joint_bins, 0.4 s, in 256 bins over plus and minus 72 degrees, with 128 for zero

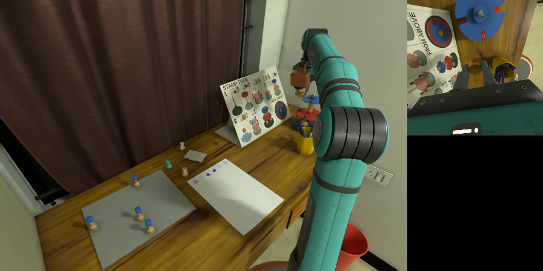R joints 66 9 76 1 95 -153, 339 -626 216, 1 1 -100, -100 6 -1, 29. Camera 119 359 617, 52 -64 -56, -79 -61 -4

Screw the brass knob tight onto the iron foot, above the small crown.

134 137 116 128 131 116 0
